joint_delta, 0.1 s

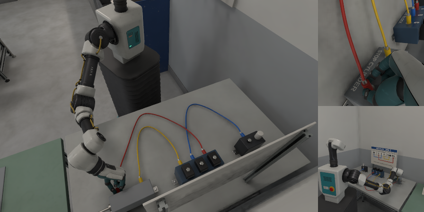R joints 36 46 77 61 -78 -94, 570 -532 917, 49 -39 -78, 35 91 -24, 2, tips 15 36 124, 18 60 126, 7 45 63, -10 43 56, -22 42 51. Torso joints 317. Base. Camera 823 -509 1700, -45 40 -80, 70 72 -3

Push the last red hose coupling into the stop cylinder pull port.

R518491477489502485498t502525489i503472487m500500500r500500501l500500500 B500500500
